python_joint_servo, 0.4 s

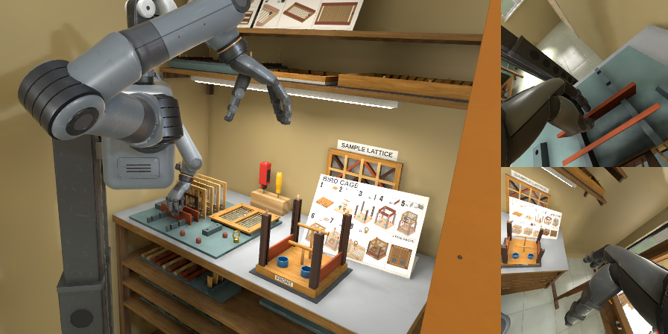R joints 99 138 -52 139 -58 82 -149, 301 -241 1441, 0 0 -100, 100 0 0, 96, tips 17 -13 122, 29 106 123, 6 107 125, -18 107 121. L joints -13 98 -48 105 106 -47 -147, 167 535 891, 17 14 -98, 75 63 22, 12, tips 18 -31 124, 25 -61 124, 6 -60 123, -13 -40 67. Torso joints 857. Camera 94 -1092 1588, 22 93 -29, 98 -21 6
right.servo_j([1.725, 2.417, -0.909, 2.420, -1.019, 1.428, -2.600])
right.gripper.move(0.096)
right.move_thumb(0.017, -0.013, 0.122)
right.move_index(0.029, 0.106, 0.123)
right.move_middle(0.006, 0.107, 0.125)
right.move_ring(-0.018, 0.107, 0.121)
left.servo_j([-0.227, 1.713, -0.844, 1.841, 1.859, -0.828, -2.566])
left.gripper.move(0.012)
left.move_thumb(0.018, -0.031, 0.124)
left.move_index(0.025, -0.061, 0.124)
left.move_middle(0.006, -0.060, 0.123)
left.move_ring(-0.013, -0.040, 0.067)
torso.move(0.857)

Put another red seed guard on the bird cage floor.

right.move_index(0.029, 0.106, 0.124)
left.gripper.move(0.001)
left.move_thumb(0.019, -0.037, 0.122)
left.move_index(0.023, -0.047, 0.120)
left.move_middle(0.006, -0.047, 0.119)
left.move_ring(-0.013, -0.039, 0.066)
